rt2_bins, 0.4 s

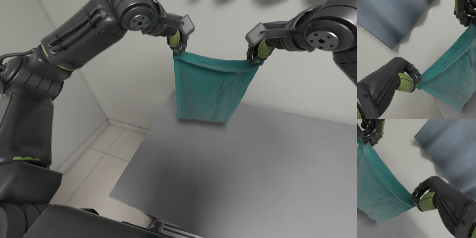R 538 -111 1159, 45 -1 -89, 86 26 43, 0, tips 16 45 121, 21 60 126, 4 59 125, -13 54 121, -27 56 109. L 553 121 1162, 44 -1 -90, -85 32 -42, 0, tips 16 -44 122, 21 -60 126, 3 -57 125, -13 -51 122, -28 -53 109. Base. Head 13 47. Camera 100 18 1324, 67 16 -73, 23 -97 0

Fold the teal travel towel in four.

0 126 125 134 128 126 128 255 128 128 128 128 128 128 128 128 128 128 128 128 128 128 128 127 126 134 128 126 128 255 128 128 128 128 128 128 128 128 128 128 128 128 128 128 128 128 128 128 128 128
